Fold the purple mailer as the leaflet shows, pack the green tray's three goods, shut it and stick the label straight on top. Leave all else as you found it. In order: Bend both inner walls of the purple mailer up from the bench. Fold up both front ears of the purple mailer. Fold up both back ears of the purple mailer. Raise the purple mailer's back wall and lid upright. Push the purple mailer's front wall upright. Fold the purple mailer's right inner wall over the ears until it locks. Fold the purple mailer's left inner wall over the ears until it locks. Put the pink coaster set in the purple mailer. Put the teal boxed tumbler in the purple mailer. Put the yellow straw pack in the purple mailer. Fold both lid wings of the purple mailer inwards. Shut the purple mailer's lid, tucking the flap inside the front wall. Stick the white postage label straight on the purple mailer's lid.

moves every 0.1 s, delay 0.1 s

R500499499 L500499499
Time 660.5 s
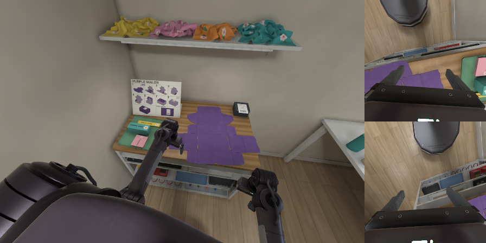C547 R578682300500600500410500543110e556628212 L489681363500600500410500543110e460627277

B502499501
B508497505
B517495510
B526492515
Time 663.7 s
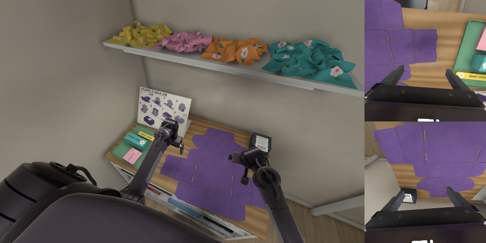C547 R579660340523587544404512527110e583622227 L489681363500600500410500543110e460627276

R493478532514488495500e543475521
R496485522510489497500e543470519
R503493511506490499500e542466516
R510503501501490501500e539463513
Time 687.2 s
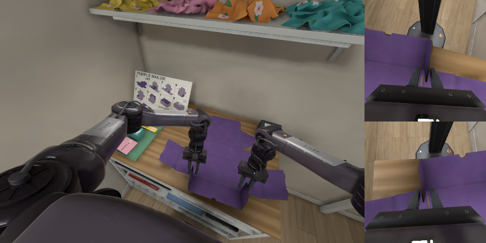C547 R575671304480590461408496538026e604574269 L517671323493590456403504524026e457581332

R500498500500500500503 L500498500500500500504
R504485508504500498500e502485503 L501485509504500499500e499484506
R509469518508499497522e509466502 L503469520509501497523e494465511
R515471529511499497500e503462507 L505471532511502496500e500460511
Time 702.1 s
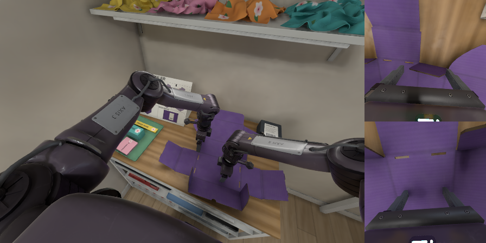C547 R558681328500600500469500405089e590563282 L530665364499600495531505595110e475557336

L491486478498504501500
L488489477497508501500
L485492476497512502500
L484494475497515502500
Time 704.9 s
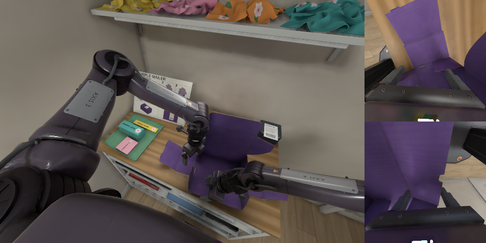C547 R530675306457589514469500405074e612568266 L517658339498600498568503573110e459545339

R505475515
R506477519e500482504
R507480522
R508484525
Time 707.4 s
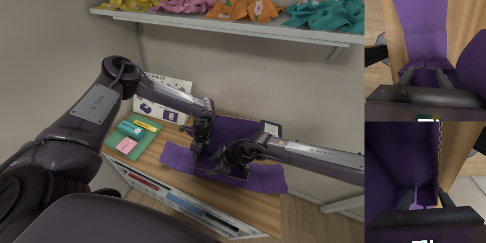C547 R536660327457589514470500405064e609558269 L523657342498600492542508590060e462549338

L498510498502497500500
L497510499504499499500
R499498500499502500500 L497509499504500499500
R497487493496507501500 L496509498502500500500
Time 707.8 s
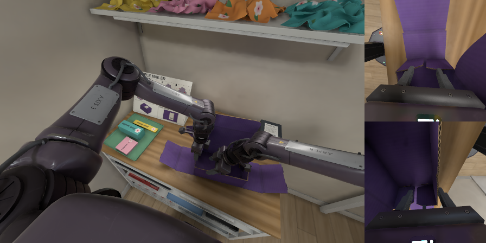C547 R536660327457589514469500405064e609558269 L524658343500600499539501592059e461549338

R497475487494513503497e511490489 L496509497
R506474485492516504500e515490485
R517479487491516504500e517492482
R530485490491516504500e519494477
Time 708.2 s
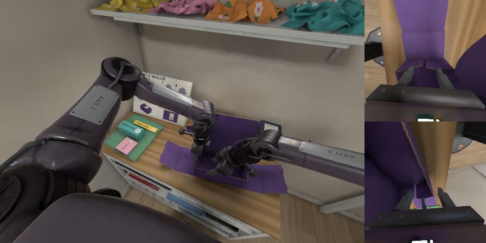C547 R539650321455588514448487415064e616554262 L524658343500600500539499592059e461549338

R540488491491516503500
R543490492492515504491
R543491492492515504486
R543491492491516503500
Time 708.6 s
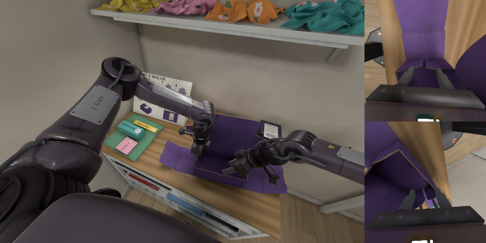C547 R556646318454588514433476430047e622553252 L524659343500600500539500592059e461549338

R543491492491516503497
R543494493492516503500e509495478
R543497494492516504500
R543500495491516504500
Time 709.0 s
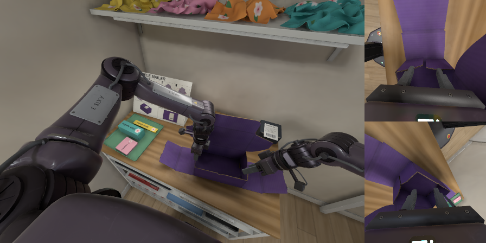C547 R575642315453587514420464453044e627551240 L524658343500600500539500592059e461549338

R543502496491515503500
R543505496491515503500
R543506496492516503500
R543507495492516503500e500501499
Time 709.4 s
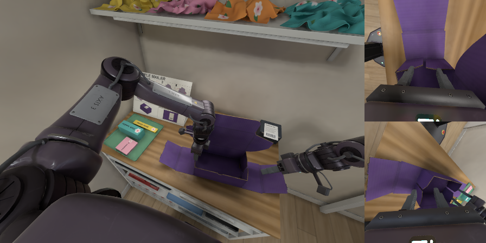C547 R595644313451586514414454479044e629552234 L524658343500600500539500592059e461549338

R543509495492516503500
R542511495492516503500
R541513493491516504500
R541514492491516504500
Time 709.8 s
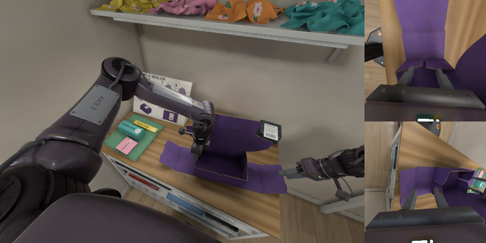C547 R615649311450585516415449507044e629554233 L524659343500600500539500592059e461549338

R537514493492515503500
R522508495496509501500
hold
R499499500500500499500
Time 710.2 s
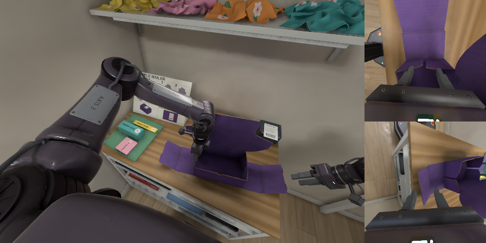C547 R628654308449584517420446526044e628558237 L523659343500600500539500592059e460549338

hold
R497502502
R494516511499498500500
R489530520499496500500
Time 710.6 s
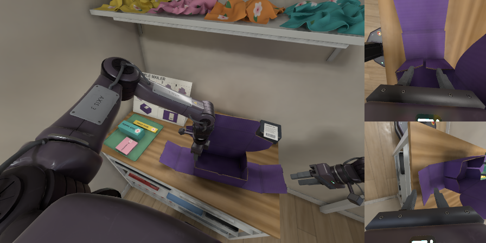C547 R627656311449585516419447526044e627559241 L524659343500600500539500592059e461550339

R484535519500496500500
R482532513500497499490
R480524508
R477516506500500500474e495508506
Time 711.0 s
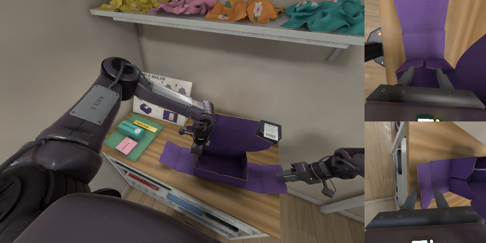C547 R621669316449585513418447522044e621567250 L524659343500600500539500592059e461549338

R475509506
R475505506500500500469
R486503503
R498503500
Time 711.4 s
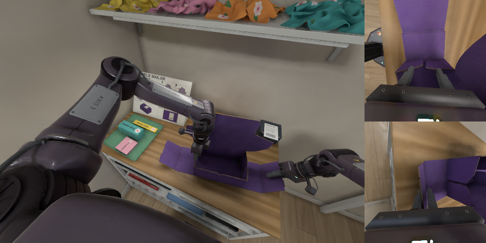C547 R611673319449585513418447522006e621569251 L524658343500600500539500592059e461549338

hold
hold
hold
R499499499500500499494
hold
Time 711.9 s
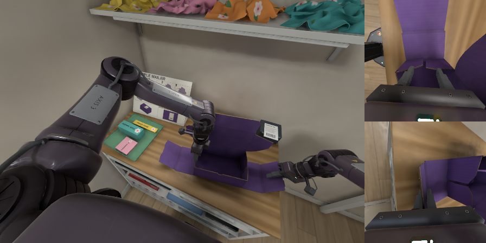C547 R612674319449585513418447522006e620569251 L524658343500600500539500592059e461549338

R499499500500500500500
R499499500
hold
hold
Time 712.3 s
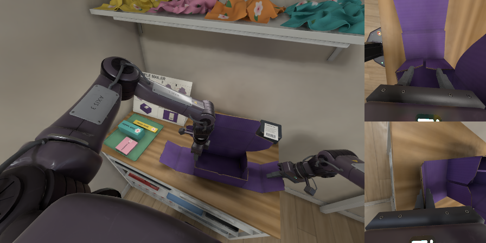C547 R612674319448585513418447522002e620569251 L524658343500600500539500592059e461549338

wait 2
R497491500499500495500
R493481501498500490500
R490477502497500489500
R487478503497500489500
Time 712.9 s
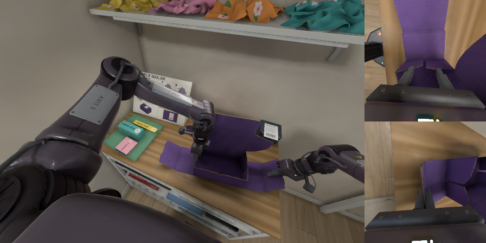C547 R610668319460591510412459523002e623564249 L523658343500600500539500592059e460549338

R484477504497500488500
R480475506497500488500
R475475507497500487500
R471476508496499485500
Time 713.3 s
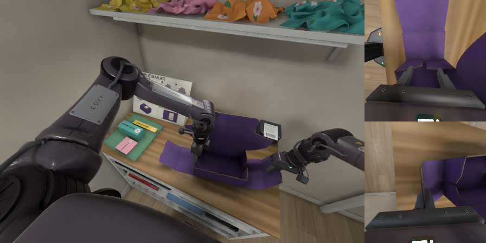C547 R604658321478597505406477525002e623558250 L523658343500600500539500592059e460549339

R469478508496499483500e483482529
R467481509496500483510
R467486509496500483505
R466490509496499485515e463489540
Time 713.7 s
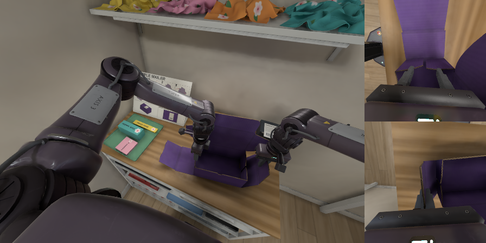C547 R592649324504600499404504526002e616550261 L524658343500600500539500592059e461549338

R466494509497499489500e460486537
R466497509498500494538e466492528
R465500509501500503500e482500514
R464503509503500512540e498505502
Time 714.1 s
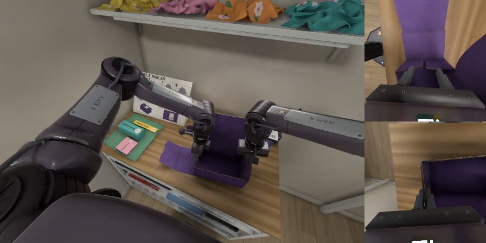C547 R577647328516599495405517526019e600546276 L524658343500600500539500592059e461549338

R465508509504500514538
R468513508503500511517
R475521506502500507500
R482527504501499503472
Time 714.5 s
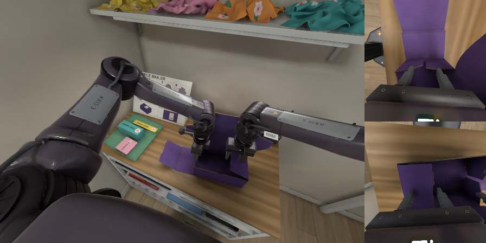C547 R564651332502600499403502526058e600549277 L524658343500600500539500592059e461549338

R496530500
R510530496500500499460
R519528494499501498465
R523524493499500496469e499511500
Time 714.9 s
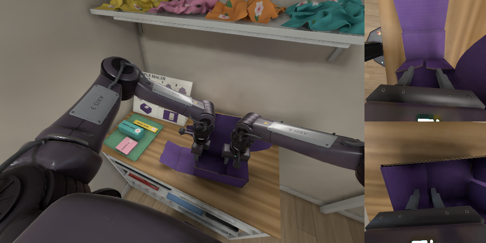C547 R565664331502600499403502526023e598557278 L524658343501600500539500592059e461549338

R523521493499500495500e498507500
R520517494499500495500
R517513495
R515510495500500498500
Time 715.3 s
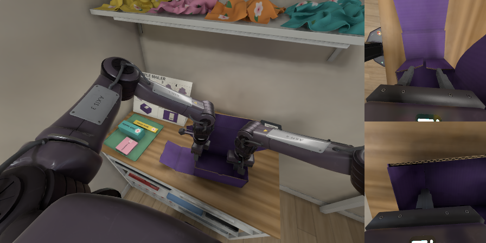C547 R574673329508600497404509525000e598562277 L524658343501600500539500592059e461549338

R515509495500500498500
R515510495
R511510496499500499500
R508509497
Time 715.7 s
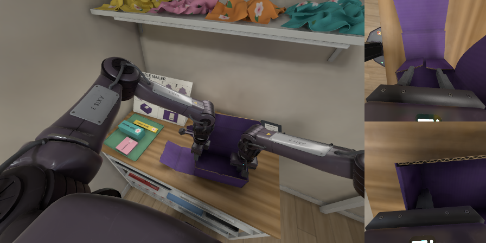C547 R578676328509600498404510525000e599563277 L524658343501600500539500592059e461549338

R507510497
R506511497
R506513497
R506515497
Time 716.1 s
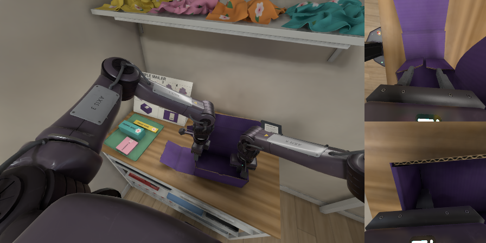C547 R579679328511599497404511525000e598565278 L525658343501600500539500592059e462550339

R505514497
R505512497
hold
hold
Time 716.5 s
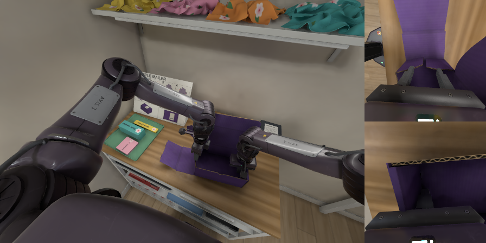C547 R580679329512599497404512525000e598566278 L525658344501600500539500592059e462550339

R501508498 L499501497
R498504499 L499494497500499500500
R495500500 L495487498498495499500
R492494500e497494502 L488482501497490498496
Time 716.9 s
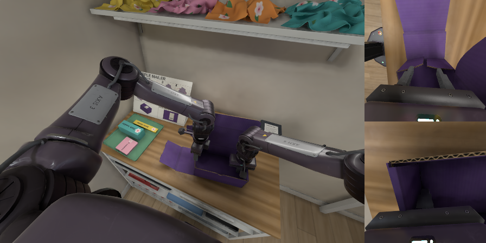C547 R578679328511599497404512525000e597565277 L523657342501600499537500593060e460549338

R492478500500500503500 L483488502496487498500
R494462500501500504500 L480494503495485497493
R498455499501500504500 L480497502494483497500
R500456498501500505500 L481497502494483498497e476502498
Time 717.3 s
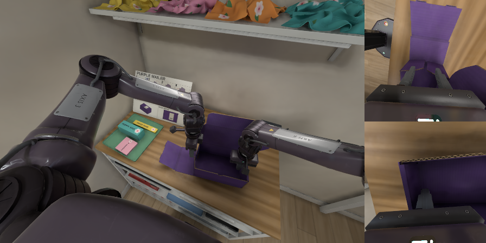C548 R576665328507600498403507525000e603556274 L515652343506599492513507599053e446548337

R508465496501500505500 L482497503494483498500e477501497
R516477494501500504500 L483498503494483497497
R514492495 L483499503494484497500
R508504497500500501500 L483499503494484497500
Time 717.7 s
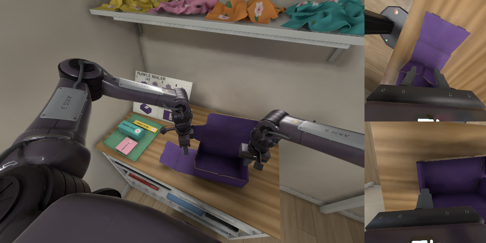C547 R580654327501600500403501525000e609551269 L508652345512598486491515598046e437549336

R503510498 L482500504495483497500
R501510499 L481501504495483497500
R500506499 L482501503494483497500
L483502503494483498497
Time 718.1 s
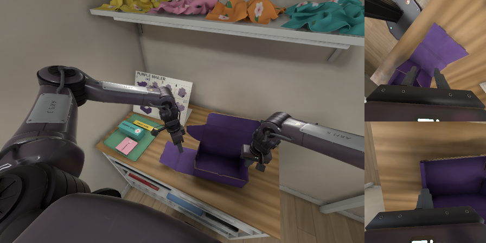C547 R582657327501600500403501525000e610552268 L500652347521596482467525591046e426552332

L484503505494484498500
L484504505494484497500
L484504505494483497500
L484504504495483497500
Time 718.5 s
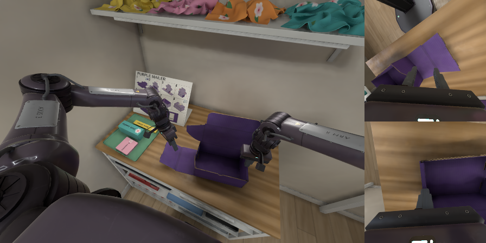C547 R582657327501600500403501525000e610552269 L491653350531593479444536575043e414555326

L484504504495483497500
L484504504494484497500
L484504505494484498500
L483504505494483498500
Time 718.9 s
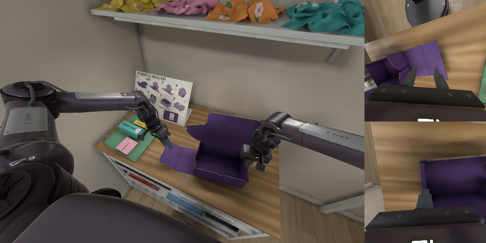C547 R582657327501600500403501525000e610552269 L484655352540589481429544554043e407557321

L483504505495483497500
L483505505495483497500
L484504505494483497500
L485504505495485497500
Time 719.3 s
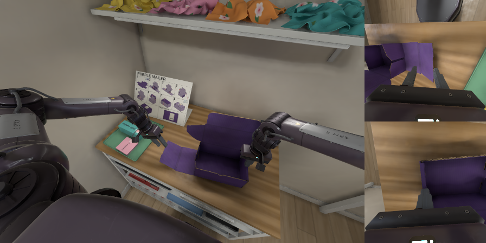C547 R582657327501600500403501525000e610552269 L477657354548586484420550533043e402558316

L491502503497491499500
L498500500499497500500
hold
hold
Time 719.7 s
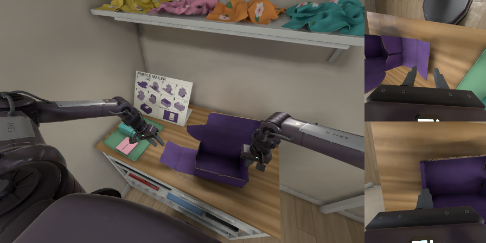C547 R582657327501600500403501525000e610552269 L474658356551585486418553521043e400558313

hold
hold
hold
L502500500
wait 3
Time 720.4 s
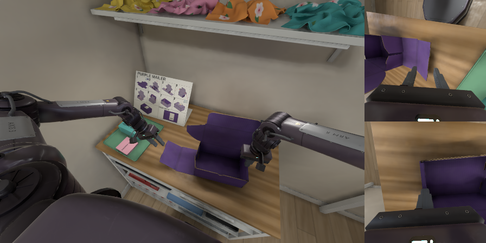C547 R582657327501600500403501525000e610552269 L474658356551585486418553522043e400559313

L511516496e510503511
Re498501503 L522532493
L524534494
L521529493500499501488
